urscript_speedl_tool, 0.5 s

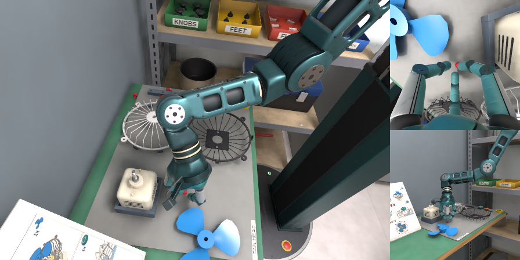R 22 542 239, 0 100 0, -57 0 82, 16, tips 0 -18 151, 14 8 150, -14 8 150. Base. Camera 578, 6 77 63, 100 -8 0

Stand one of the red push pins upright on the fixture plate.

speedl(in_tool([0.001, -0.001, 0.029, 0.00, 0.00, 0.00]), a=5)
rq_move(214)
set_thumb([0.000, 0.002, 0.001])
set_index([0.002, 0.001, 0.003])
set_middle([-0.002, 0.001, 0.003])
set_base([0.000, 0.000, 0.000])
